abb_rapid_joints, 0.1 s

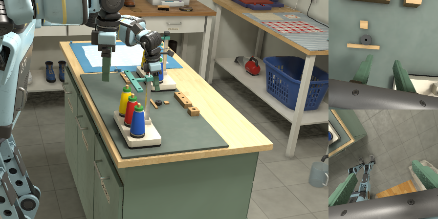R joints -10 130 31 92 -52 94 -159, 400 -407 432, 0 0 -100, 0 -100 0, 110. L joints 99 29 -101 71 -95 73 51, 600 216 130, 18 3 -98, 13 -99 0, 41. Torso joints 511. Base. Camera 438 -1736 936, 9 90 -42, 99 -7 8
T_ROB_R: MoveAbsJ [-9.7,130.1,31.3,92.3,-52.2,94.3,-158.6], vmax, fine, tool0;
T_ROB_R: g_MoveTo 110.0;
T_ROB_L: MoveAbsJ [99.1,29.1,-100.6,70.8,-94.9,73.3,50.6], vmax, fine, tool0;
T_ROB_L: g_MoveTo 41.0;
Set_torso [510.7];
Set_base [0.0,0.0,0.0];

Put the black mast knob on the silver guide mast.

T_ROB_L: MoveAbsJ [95.9,29.5,-101.7,66.1,-97.7,69.9,55.3], vmax, fine, tool0;
Set_base [0.1,-0.1,0.0];
